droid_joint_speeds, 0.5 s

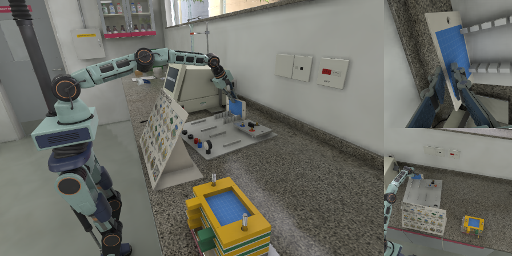R joints -12 74 -32 31 42 49 72, 877 69 126, 52 9 -85, -84 -13 -53, 13. Torso joints 450. Base. Camera 268 -1025 498, 27 87 -41, 95 -32 -7

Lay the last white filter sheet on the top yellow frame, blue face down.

[0.00, -0.02, -0.01, -0.03, -0.02, 0.05, 0.03, 0.93, 0.000, 0.000, 0.000, 0.000]
